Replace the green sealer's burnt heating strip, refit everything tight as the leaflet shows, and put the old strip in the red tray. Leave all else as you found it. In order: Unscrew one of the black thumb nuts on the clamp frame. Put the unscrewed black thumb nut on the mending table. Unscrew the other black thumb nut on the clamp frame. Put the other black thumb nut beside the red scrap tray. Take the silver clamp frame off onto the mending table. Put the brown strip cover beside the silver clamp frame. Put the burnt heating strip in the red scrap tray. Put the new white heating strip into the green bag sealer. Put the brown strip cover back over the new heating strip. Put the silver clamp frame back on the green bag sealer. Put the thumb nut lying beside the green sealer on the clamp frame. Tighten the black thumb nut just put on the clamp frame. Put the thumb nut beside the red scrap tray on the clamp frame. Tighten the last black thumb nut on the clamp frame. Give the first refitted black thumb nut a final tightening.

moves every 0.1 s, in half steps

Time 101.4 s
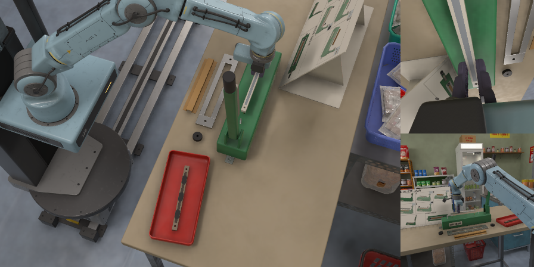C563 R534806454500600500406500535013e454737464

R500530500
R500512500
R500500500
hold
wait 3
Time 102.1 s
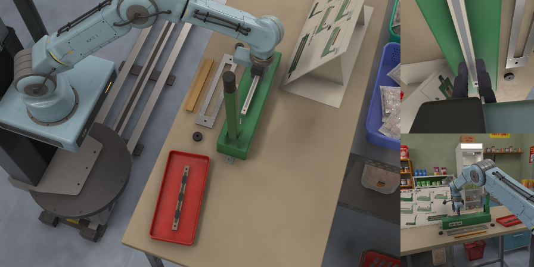C563 R534809454500600500406500535013e455738465

R500496503
R501496504501500502500
R501500502
R502508499
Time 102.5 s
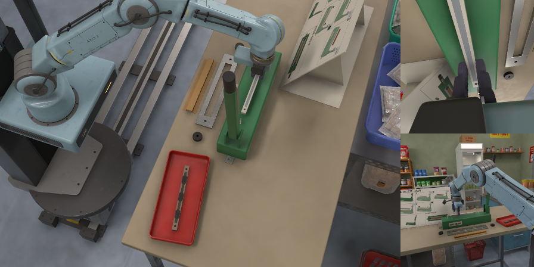C563 R534809454499600500406499535013e455739464

R500510500
R500512500
R500512500
R500512500
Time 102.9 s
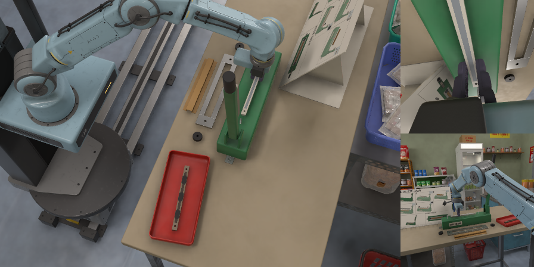C563 R534811454499600500406499535013e456740465

R500506500
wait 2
R500502500
R500506500
R500510500
hold
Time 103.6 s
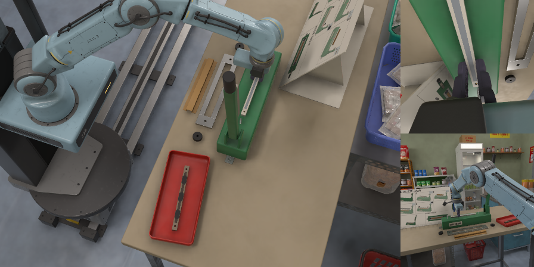C563 R534812454500600500406500535013e456740465

R500500500500500500500
hold
hold
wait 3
R500500500500500500510
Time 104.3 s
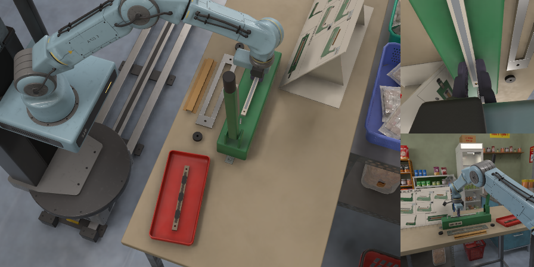C563 R534812454500600500406500535013e456739465

R500500500500500500505
R500500500500500500509
R503500500
R506498498
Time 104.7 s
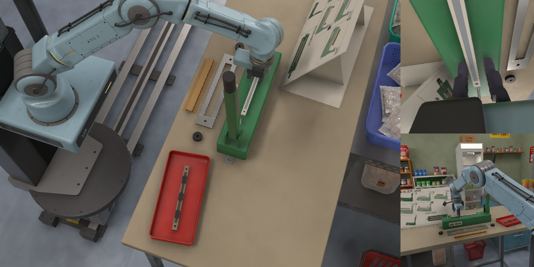C563 R534812454500600500406500535024e456740465

R506486498
R502468499
R486464508
R468478517500500500503
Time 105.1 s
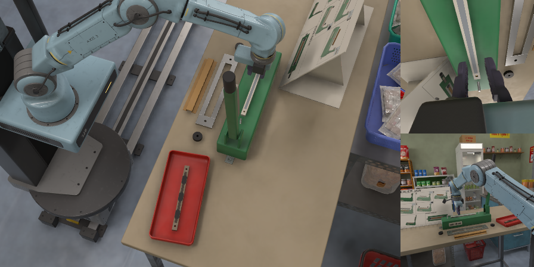C563 R534807454500600500406500535026e454738465

R446494532
R425510546500500500505
R406518556
R399522559
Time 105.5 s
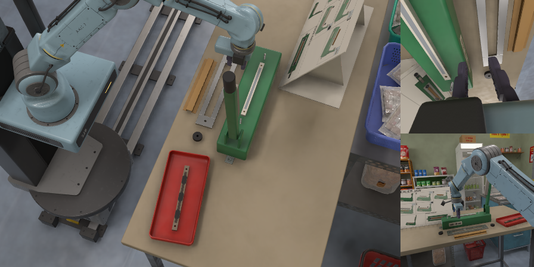C563 R518808464500600500406500535031e443725471

R405524554
R422524546
R446528532
R471532518500500500500
